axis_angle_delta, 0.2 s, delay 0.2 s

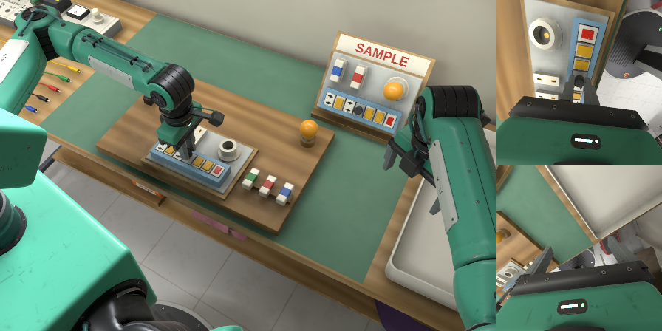R 604 -361 219, 0 1 -100, -28 -96 -1, 110. L 457 110 99, 0 0 -100, -98 -18 0, 19. Camera 68 -448 942, 43 40 -81, 64 -77 -4

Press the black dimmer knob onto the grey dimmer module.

left position: 0.0 0.0 -0.9; gripper: 0.0
